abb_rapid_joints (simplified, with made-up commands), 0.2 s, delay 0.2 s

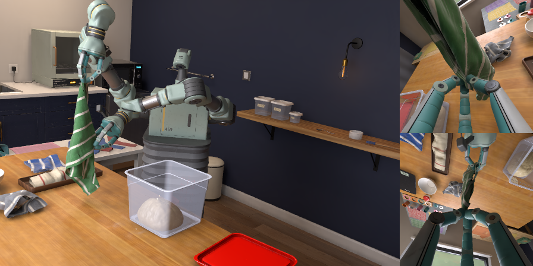R joints 144 29 -116 57 -126 147 106, 518 -324 1365, 18 -18 -97, 80 59 4, 0, tips 0 -9 146, 4 1 143, -6 6 145. L joints 117 -21 -105 95 -158 85 -6, 490 -287 1121, 81 -38 -44, -43 -90 0, 1, tips 0 8 148, 6 -6 147, -5 -7 148. Torso joints 365. Base. Camera 1942 76 1579, -97 1 -25, -1 100 9
T_ROB_R: MoveAbsJ [143.9,28.6,-115.5,57.3,-126.3,146.6,105.7], v10, fine, tool0;
T_ROB_R: g_MoveTo 0.0;
T_ROB_R: Set_thumb [0.0,-8.8,145.6];
T_ROB_R: Set_index [4.0,1.2,143.0];
T_ROB_R: Set_middle [-5.6,6.3,144.7];
T_ROB_L: MoveAbsJ [116.9,-20.5,-104.9,94.7,-158.4,85.2,-5.8], v10, fine, tool0;
T_ROB_L: g_MoveTo 0.6;
T_ROB_L: Set_thumb [0.0,8.0,148.4];
T_ROB_L: Set_index [5.5,-5.8,147.3];
T_ROB_L: Set_middle [-5.2,-7.3,147.8];
Set_torso [364.6];
Set_base [0.0,0.0,0.0];

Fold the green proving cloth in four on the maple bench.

T_ROB_R: MoveAbsJ [143.9,28.5,-115.5,57.3,-126.3,146.6,105.8], v10, fine, tool0;
T_ROB_R: Set_thumb [0.0,0.2,140.6];
T_ROB_R: Set_index [-3.7,-1.6,138.9];
T_ROB_R: Set_middle [3.3,-2.0,138.5];
T_ROB_L: g_MoveTo 0.5;
T_ROB_L: Set_thumb [0.0,5.0,143.9];
T_ROB_L: Set_index [3.0,-1.8,142.3];
T_ROB_L: Set_middle [-2.2,-1.8,142.3];
